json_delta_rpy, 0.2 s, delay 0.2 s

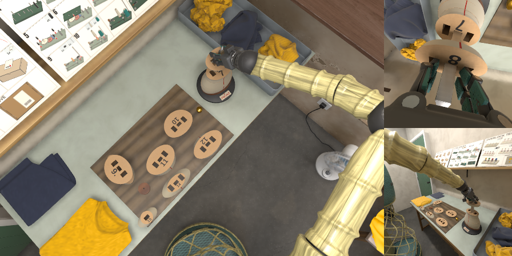R 894 -457 313, 66 11 -74, -18 98 -1, 47. Base. Camera 375 -90 1452, 24 -11 -97, -43 -90 -1

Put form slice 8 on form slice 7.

{"arm": {"position": {"x": 0.3, "y": 0.2, "z": -27.6}, "grip": 0.33}}
